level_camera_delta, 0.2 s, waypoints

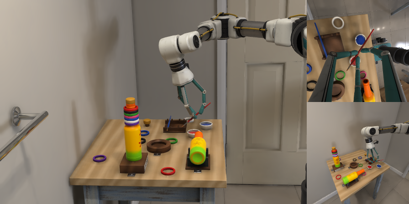R 141 557 1590, 31 94 13, 65 -11 -75, 15, tips 0 -6 199, 16 8 199, -16 8 199. Camera 636, -1 30 95, 100 5 0

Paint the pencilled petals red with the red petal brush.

R524488479512535486485t500511496i500492499m500493499
